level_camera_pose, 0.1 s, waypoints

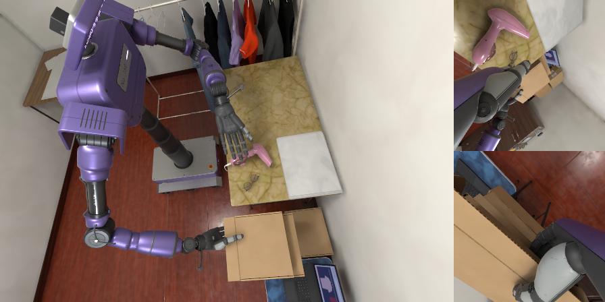R -145 1415 38, 97 -1 25, 1 100 1, 73, tips 27 29 218, 36 129 219, 7 129 219, -22 129 212, -48 126 191. L -110 983 495, 14 -26 -96, -15 -96 24, 51, tips 97 -182 130, 47 -251 170, 8 -269 179, -31 -254 170, -70 -215 149. Camera 2111, -15 90 41, 99 16 0
R464854260597499525501600501073t500500500i500500500m500500500r500500500l500500500 L473746374514474404485404524051t500500500i500500500m500500500r500500500l500500500

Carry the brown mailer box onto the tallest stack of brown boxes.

R464855260597500525500600499059t502511499i500492499m500495499r500499500l500501500 L473746374513473405485404525050m500501500
